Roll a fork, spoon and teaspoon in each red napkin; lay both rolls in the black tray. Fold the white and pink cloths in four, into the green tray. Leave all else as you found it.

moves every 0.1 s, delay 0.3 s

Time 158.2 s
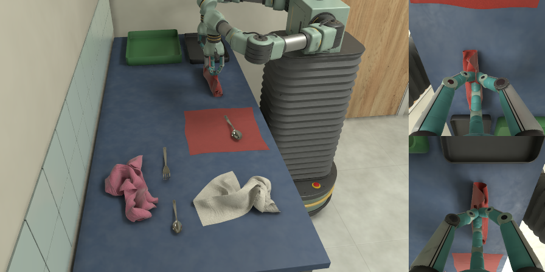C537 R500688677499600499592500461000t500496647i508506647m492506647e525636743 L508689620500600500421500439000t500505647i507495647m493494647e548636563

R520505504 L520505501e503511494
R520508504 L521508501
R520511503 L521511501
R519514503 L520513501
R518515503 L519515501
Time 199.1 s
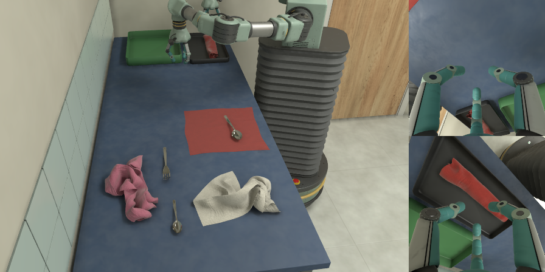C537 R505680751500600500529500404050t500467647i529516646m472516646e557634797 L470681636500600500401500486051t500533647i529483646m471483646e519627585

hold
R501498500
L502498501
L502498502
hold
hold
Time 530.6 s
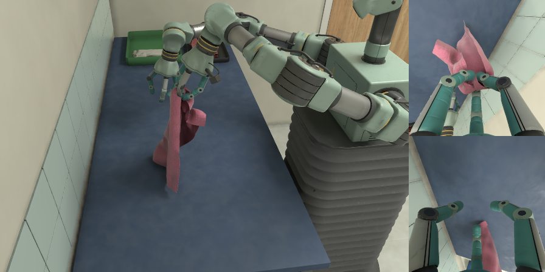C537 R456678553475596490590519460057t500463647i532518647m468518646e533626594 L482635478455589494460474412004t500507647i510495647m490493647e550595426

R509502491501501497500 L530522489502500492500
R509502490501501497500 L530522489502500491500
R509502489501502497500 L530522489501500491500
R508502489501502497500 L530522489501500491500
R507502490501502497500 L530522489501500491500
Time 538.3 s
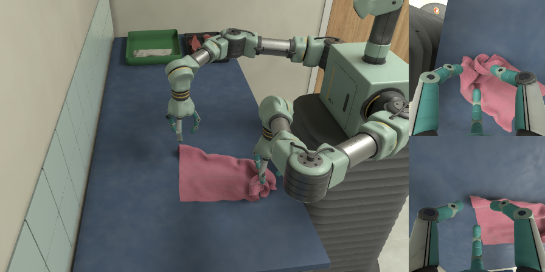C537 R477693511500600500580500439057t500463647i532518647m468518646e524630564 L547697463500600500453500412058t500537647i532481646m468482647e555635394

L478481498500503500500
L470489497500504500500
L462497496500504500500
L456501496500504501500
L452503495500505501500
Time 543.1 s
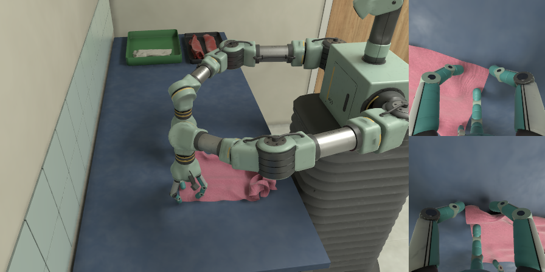C537 R479711509500600500583500445051t500467647i529517647m470517646e524641563 L483714455500600500436500423053t500533647i531482647m470483646e542642418

Rt500506500i495497500m504498500 L503501501t500495500i496502500m504502500
Rt500506500i495497500m504498500 Lt500495500
R502499499t500506500i495497500m504498500 L503501501t500495500i496502501m503502501
Rt500506500i495497500m504498500 Lt500495500m503502501
Rt500506500i495497500m504498500 L503501501t500495500i496502501m504502501
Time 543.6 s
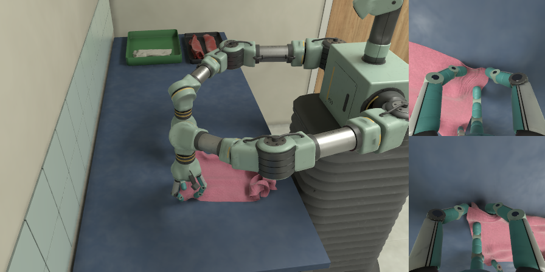C537 R479711509500600500583500445036t500476647i522513647m476514646e524641563 L483714456500600500436500423039t500525647i525486646m475486646e542642418

Rt500506500i495497500m504498500 Lt500495500i495502500m505502500
Rt500506500i495497500m504497500 L502502501t500494500i495502500m505502500
Rt500506500i495497500m504497500 Lt500494500i495502500m505502500
R501498500t500506500i495497500m504497500 L502501501t500494500i496502500m504502500
Rt500506500i495497500m505497500 L503501501t500494500i496502500m504502500
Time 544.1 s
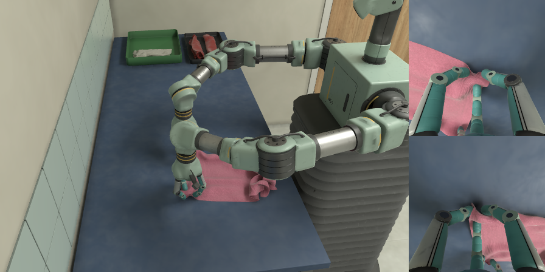C537 R479711509500600500583500445020t500485647i515509647m481511646e524641563 L484714456500600500436500423027t500518647i520489647m480489647e542642418

Rt500506499i494497499 Lt500494500i496502500m504503500
R501499500t500507499i494496499m506497499 Lt500494499i496502500m504502500
Rt500507499i493495499m506496499 L503502500t500494499i496502500m505502500
Rt500502499i497497498m507496499 L503502500t500494500i496502500m501500500
Rt500502498m507495498 L503502500i495502500
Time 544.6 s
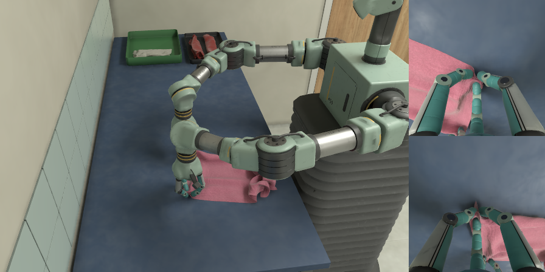C537 R479711509500600500583500445008t500493648i509506648m485509648e524641563 L484714457500600500436500423012t500509647i515492647m485492647e542642418

Rt500509496i490492494m508495496 L503502500t500499499i495503500
Rt500517492i480487488m516490490 Li494503499
Rt500523487i472482480m523486483 Lt500492496i494504496m507505496
Rt500524485i470480477m525485481 Lt500484492i485508490m516510491
Rt500523485i471480477 Lt500478487i478512483m524515484
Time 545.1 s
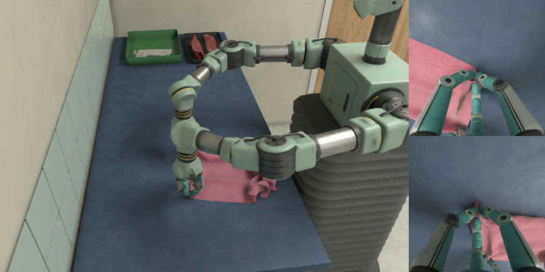C537 R479711509500600500583500445005t500494648i509507649m488507648e524641563 L484714457499600500437500423007t500505648i511494648m485490648e542642418

Lt500478486i477514482m525517483
Lt500480487
hold
hold
hold
hold
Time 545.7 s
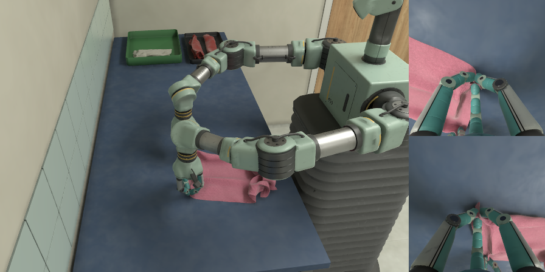C537 R479711509500600500583500445002t500496648i508508649m491507647e524641563 L484714458499600500436500423003t500501646i507493646m487489647e542642418

R502494501 L503496499
R503489501 L504490499
R504483501500501501500 L505483499i479515483
R504480502 L505478499
R505476502500501500500 L506473499
R505474502500502500500 L506470499
R505472501 L507467500
R506473501 L507468500
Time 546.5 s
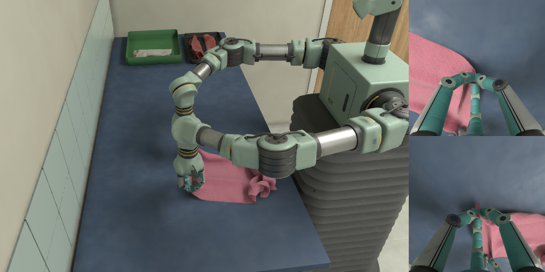C537 R480706509500600500583500444002t500496648i508508649m491507647e524638564 L485709458500600500436500423002t500501646i507493646m488489647e542639417

R505474502501501500500 L506470500
R505477502 L505473499
R504480502500501500500 L505477499
R504485501 L504481499
R502490501500501500500 L504488500
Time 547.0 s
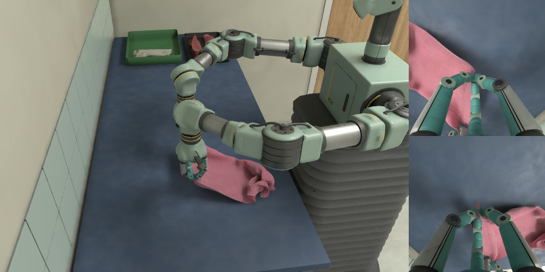C537 R482695509500600500582500443002t500496648i508508649m491507647e524631566 L488696458499600500436500423002t500501646i507493646m488489647e544630415

R502494501 L502493499
hold
hold
hold
hold
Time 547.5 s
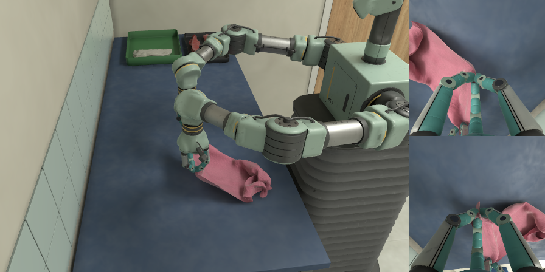C537 R483689509500600500581500442002t500496648i508508649m491507647e525628566 L489689459500600500436500423002t500501646i507493646m488489647e544626414

R504492503500501501500 L503491500500501501500
R506484504500502502500 L504484501500502502500
R508478505500503503500 L504477502499502503500
R509476505500504504500e503493509 L505476503499502504500
R510475506500504504500e503492509 L505474503499503504500
R510473506500504504500e504488509 L505474504500503504500
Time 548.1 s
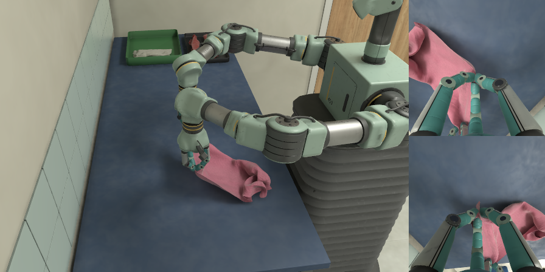C537 R484687509499600500581501441002t500496648i508508649m491507647e525626568 L489687459499600500435500424002t500501646i507493646m488489647e545624414

R510470506500505505500 L504470505500503505500
R511469507500506505500 L504469505499503506500
R511466509500506506500 L503465506499504506500
R511464509500506506500 L502463507499505506500
R510461510500506507500 L501461509500506507500
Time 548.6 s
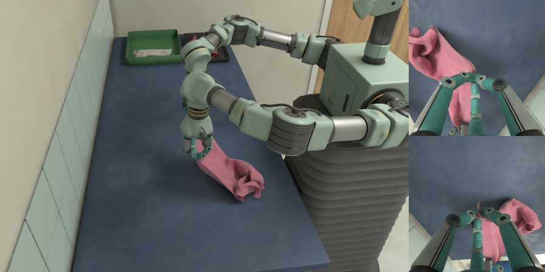C537 R487676511492600499577506436002t500496648i508508649m491507647e527620573 L490676461493600500432495427002t500501646i507493646m488489647e547618413

R510460510500506507500 L499460509500506508500
R509458511500507508500 L498458510500506508500
R508457512501507508500 L496457511500506509500
R507456513501507508500 L495456513500507509500
R507457513501508509500 L493456513501507509500
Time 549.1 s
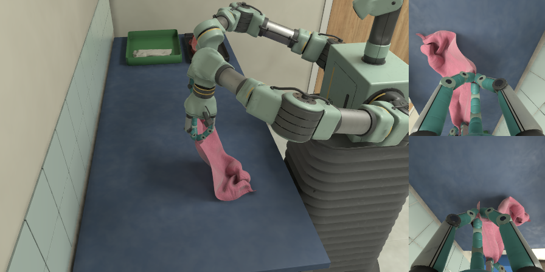C537 R491660515482598500570513430002t500496648i508508649m491507647e531611579 L490660465482598501428487432002t500501646i507493646m488489647e549608413

R506458514501508509500 L493456514501508509500
R505458514502508509500 L492457515501508510500
R505459514502507509500 L492458516501508510500
R505461514502507509500 L491460516502507510500
R504464514502507508500 L491462516502507509500
